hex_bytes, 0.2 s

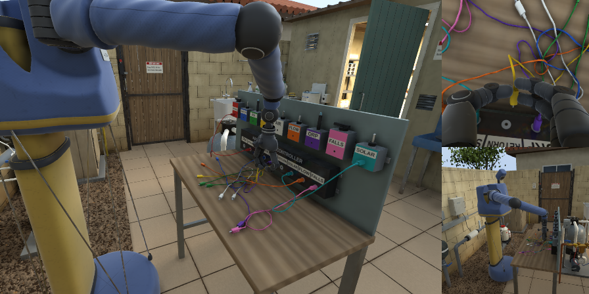R 217 444 957, 1 100 2, -52 -1 85, 3, tips 0 -16 158, 15 7 161, -15 13 161. Base. Camera 550, 1 33 94, 100 -2 0

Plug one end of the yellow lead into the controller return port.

7097D284C8188098E5FFF800800800800800800800800800800800800
